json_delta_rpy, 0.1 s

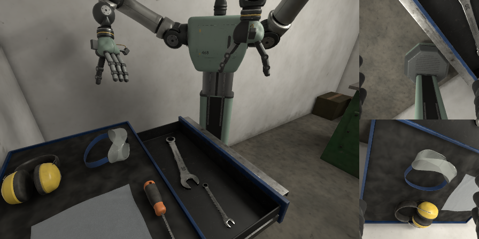R 552 -359 353, 35 10 -93, 30 93 22, 126, tips 0 -75 145, 23 74 147, 0 74 147, -23 74 147. L 468 126 389, 0 0 -100, 0 -100 0, 126, tips 0 76 145, 23 -74 147, 0 -74 147, -23 -74 147. Camera 1137 92 540, -84 -25 -47, -27 96 -3

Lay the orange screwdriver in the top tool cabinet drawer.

{"right": {"position": {"x": 10.4, "y": -13.6, "z": -2.2}, "rotation": {"roll": 3.9, "pitch": -4.3, "yaw": -4.9}}, "left": {"position": {"x": 0.0, "y": -0.6, "z": 0.1}}}
